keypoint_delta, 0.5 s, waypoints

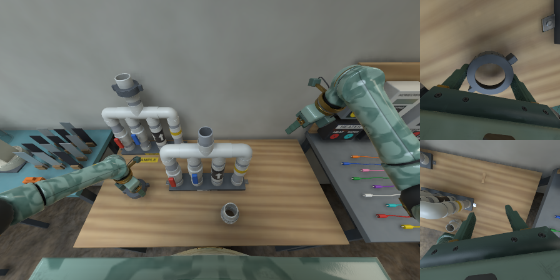R 316 386 383, -14 96 25, 90 2 43, 66. L -353 697 283, 1 100 1, 82 0 -58, 89. Base. Head 0 50. Camera 1457, 0 77 64, 100 0 0

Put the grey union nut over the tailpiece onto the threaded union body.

R500500500 L628448405501500528502501469 B500500500
